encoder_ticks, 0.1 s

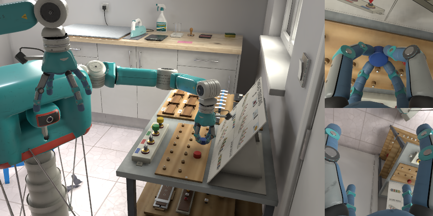R joints 142 42 -101 71 139 -99 -35, 438 -88 1156, 0 0 -100, 0 100 0, 126, tips 0 -73 123, 72 0 123, 0 72 123, -72 0 123. L joints 64 65 -43 78 -98 101 16, 537 428 851, -1 -1 -100, 99 -12 -1, 25, tips 0 18 123, 19 0 122, 0 -20 123, -19 0 122. Torso joints 321. Base. Camera 1072 -431 1450, -60 68 -42, 75 67 2
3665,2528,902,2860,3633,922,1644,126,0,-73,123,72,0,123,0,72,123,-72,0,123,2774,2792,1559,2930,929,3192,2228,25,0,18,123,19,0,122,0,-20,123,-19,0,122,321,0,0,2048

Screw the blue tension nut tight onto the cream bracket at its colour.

3666,2529,903,2860,3633,921,1644,126,0,-73,123,72,0,123,0,72,123,-72,0,123,2820,2813,1548,2956,966,3226,2345,10,0,12,120,11,0,119,0,-11,119,-12,0,119,320,0,0,2048
